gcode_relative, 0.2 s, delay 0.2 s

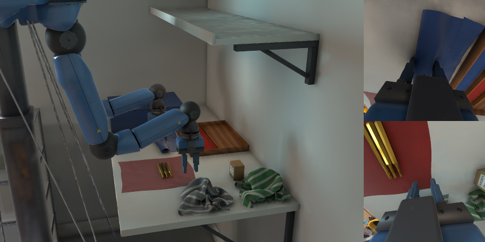R 469 -177 48, 0 0 -100, 100 -8 0, 32. L 447 213 17, 0 0 -100, 100 -7 0, 47. Base. Camera 71 -1374 709, 28 90 -35, 95 -30 -1

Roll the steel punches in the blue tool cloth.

T2 G91 G1 X0.3 Y0.0 Z6.0 A0.0 B-0.1 C0.0 S41.4
